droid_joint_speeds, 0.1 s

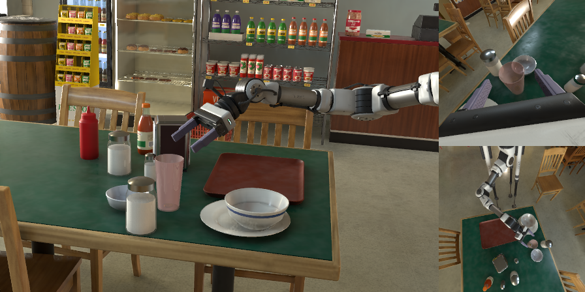R joints 57 68 -81 93 -102 42 -13, 914 30 864, 64 56 -53, 66 -75 0, 92. Torso joints 589. Camera 636 1314 1258, 14 -95 -29, -99 -16 5

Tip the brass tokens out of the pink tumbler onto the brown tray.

[-0.06, -0.04, -0.02, -0.09, -0.01, -0.04, -0.04, 0.16, -0.001]
